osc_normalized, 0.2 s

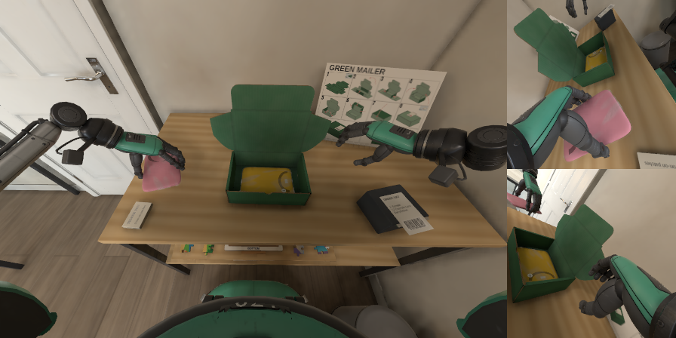R 455 -260 188, 32 29 -90, 66 61 43, 53, tips 15 13 124, 21 81 126, 4 81 126, -12 82 121, -27 84 110. L 436 281 122, -1 -1 -100, -33 95 0, 96, tips 15 11 123, 21 -104 125, 4 -105 125, -12 -105 122, -28 -100 104. Base. Head 1 45. Camera 122 1 518, 63 1 -77, 1 -100 0

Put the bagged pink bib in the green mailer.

[0.000, 0.000, 0.000, 0.000, 0.000, 0.000, -0.11, 0.000, 0.000, 0.000, 0.000, 0.000, 0.000, 0.000, 0.000, 0.000, 0.000, 0.000, 0.000, 0.000, 0.000, 0.000, 0.002, -0.265, 0.019, 0.015, -0.003, 0.261, -0.80, 0.000, 0.000, 0.000, 0.000, 0.000, 0.000, 0.000, 0.000, 0.000, 0.000, 0.000, 0.000, 0.000, 0.000, 0.000, 0.000, 0.000, 0.000, 0.000, 0.000]
